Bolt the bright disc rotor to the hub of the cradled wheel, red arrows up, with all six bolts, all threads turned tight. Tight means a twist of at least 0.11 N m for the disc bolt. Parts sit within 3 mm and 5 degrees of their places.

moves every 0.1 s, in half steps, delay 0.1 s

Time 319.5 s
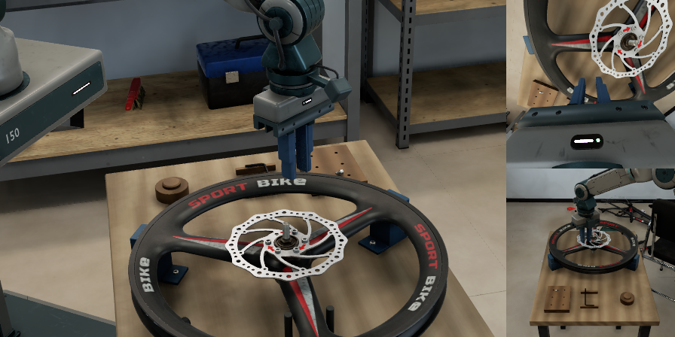C530 R512655508501600497423499437019e441560546

R538510587500594500500e533502561
R539510586500594500500e533508561
R538510584499594501500e533512564
R536510586499594501500
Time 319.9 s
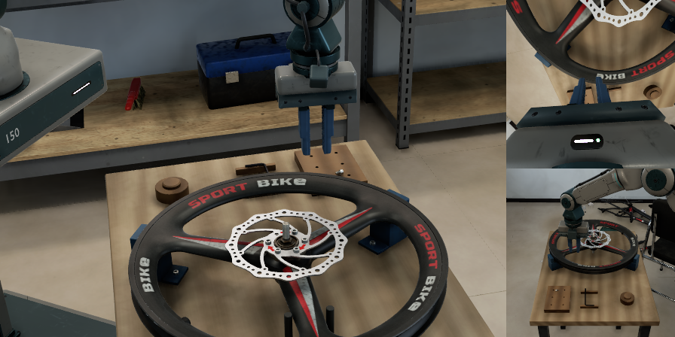C530 R520657526500600497400500500019e448560559

R536514586497592500500
R535520581497590500500
R531538574499582501500
R526558562500572500500
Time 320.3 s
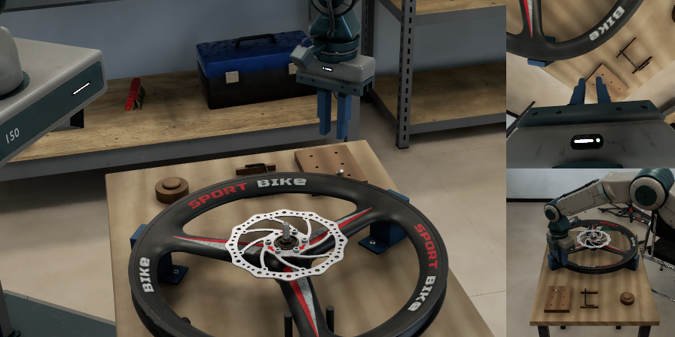C530 R528660544497600496422500562019e455565573

R519574548500554500500
R511578533500538500500
R506566522500524500500
R505548512499516499500
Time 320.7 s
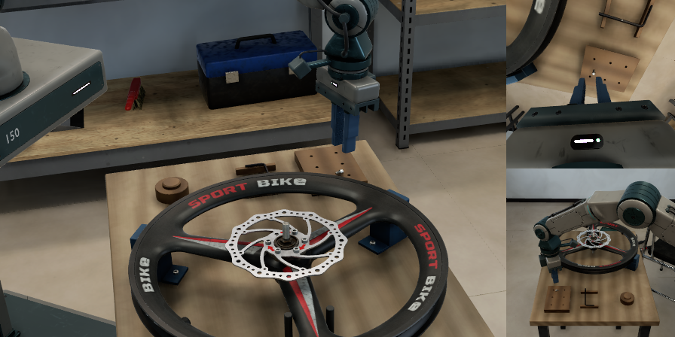C530 R532674555495600498453500589019e462575581

R504526507499508499500
R501510504500504500500
hold
hold
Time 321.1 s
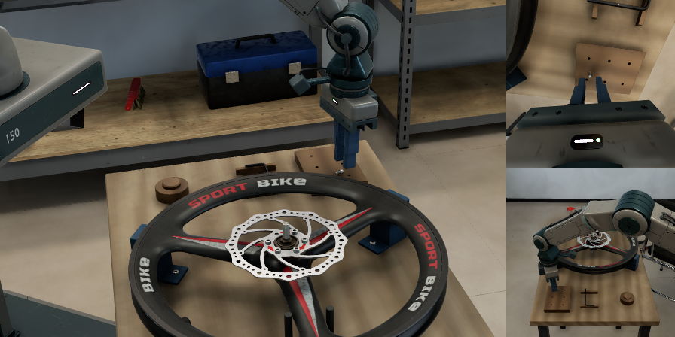C530 R533681557495600498461500592019e464579582

hold
hold
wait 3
R500510500498492504497
R500522500497488505500
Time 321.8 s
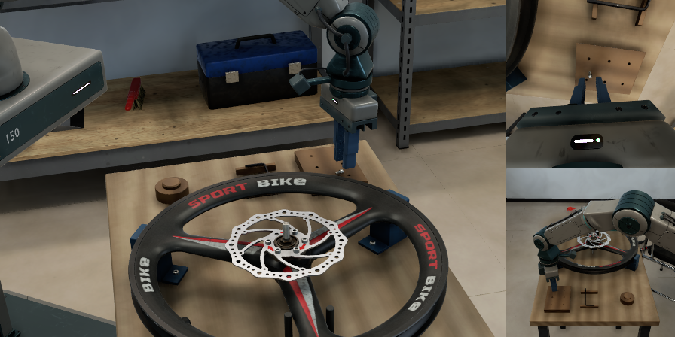C530 R533681557495600498460500592017e464579582

R499526501498490504500
R497518500
R499508499
hold
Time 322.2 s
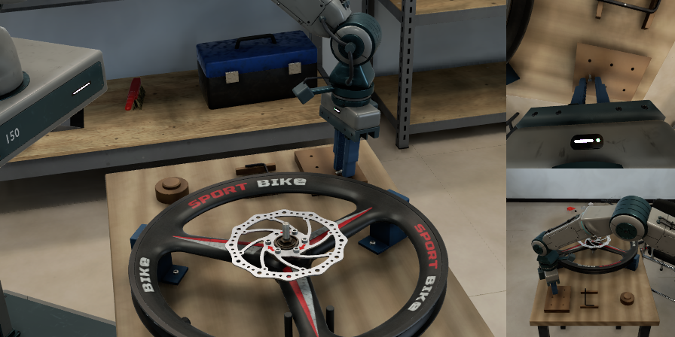C530 R532685557492600496455500589016e465583582

hold
R500502500500500500483
hold
hold
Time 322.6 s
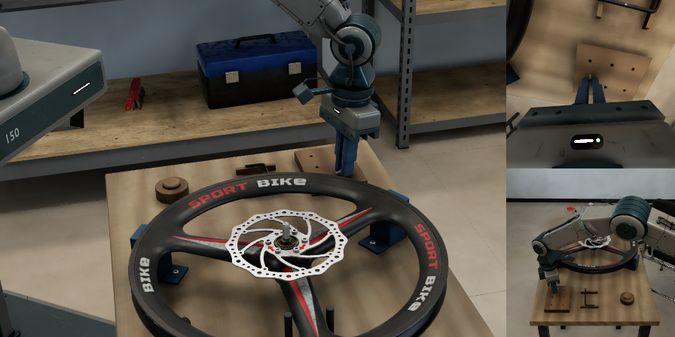C530 R532685557492600496455500589007e465583582

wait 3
R500498500
R500492500
R499472499500496500500
R497450494500486500500
R495432486501466499500
